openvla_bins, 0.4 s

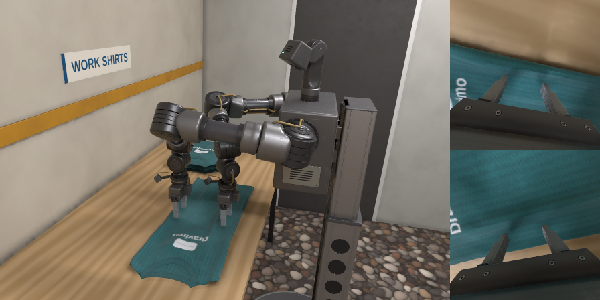R 5 258 1342, -3 94 35, 26 -33 91, 70. L -178 236 1385, -3 94 35, 26 -33 91, 69. Base. Camera 749, 3 -93 -35

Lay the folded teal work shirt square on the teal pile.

128 131 129 128 128 128 162 129 131 129 128 128 128 160 128 128 128
